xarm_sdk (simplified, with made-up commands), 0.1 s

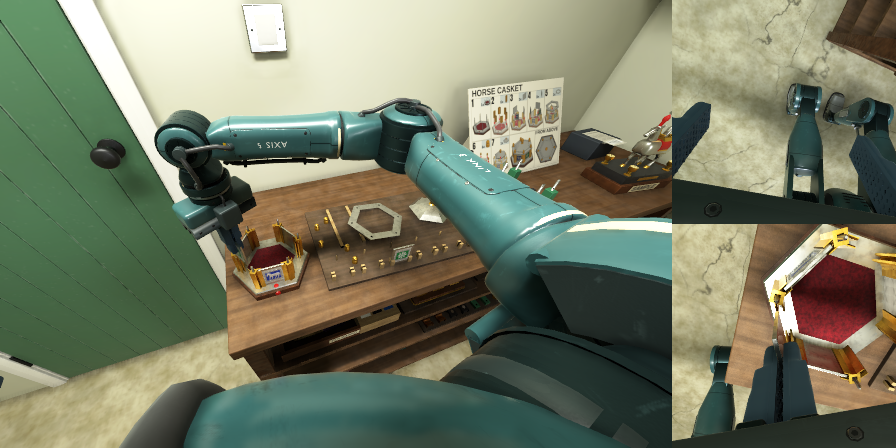R 468 -25 133, -1 -1 -100, 34 -94 1, 2. L 304 263 233, 1 1 -100, 0 -100 -1, 110. Base. Head -29 43. Camera 101 -41 484, 63 -36 -69, -49 -87 0
right.set_servo_cartesian([468.3, -25.3, 133.2, 179.6, 0.6, 19.8])
right.set_gripper_position(17)
left.set_servo_cartesian([303.9, 262.6, 232.9, -179.7, -0.4, 0.0])
left.set_gripper_position(850)
base.move(0.0, 0.0, 0.0)
head.move(-29.4, 43.4)

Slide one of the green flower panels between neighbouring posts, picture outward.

right.set_servo_cartesian([468.4, -25.3, 129.2, 179.5, 0.6, 19.8])
right.set_gripper_position(1)
left.set_servo_cartesian([303.9, 262.6, 233.0, -179.7, -0.4, 0.0])
base.move(-0.2, -0.2, 0.0)
